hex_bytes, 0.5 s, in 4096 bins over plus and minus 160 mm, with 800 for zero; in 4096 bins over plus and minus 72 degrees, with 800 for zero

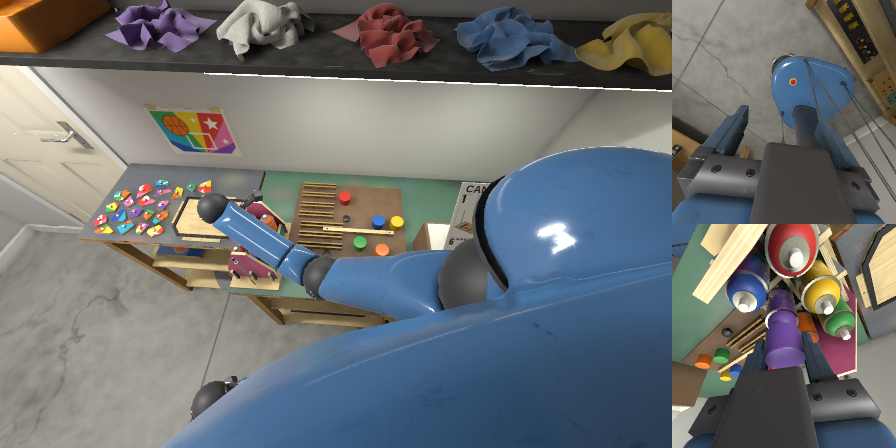R -256 694 413, 19 94 29, -83 0 56, 49. L -261 856 -47, 0 100 0, 86 0 51, 94. Base. Head -28 58. Camera 1741, 0 85 53, 100 0 0

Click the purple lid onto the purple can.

8727FC93D800800800864800800800800800800000800800800800800
